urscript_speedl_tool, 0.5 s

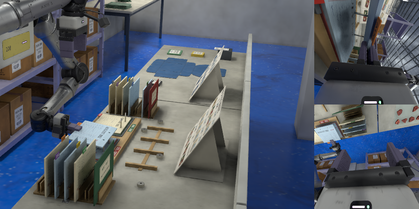R -230 322 1369, 0 100 0, -20 0 -98, 94. L -285 765 1805, 98 10 -20, 10 -99 -2, 6. Base. Camera 862, 2 33 94, 100 -6 0

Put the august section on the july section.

speedl(in_tool([0.000, 0.000, 0.000, 0.00, 0.00, 0.00]), a=5) # right
rq_move(0) # right
speedl(in_tool([-0.001, -0.034, 0.004, 0.00, 0.00, 0.00]), a=5) # left
rq_move(255) # left
set_base([0.000, 0.000, 0.000])
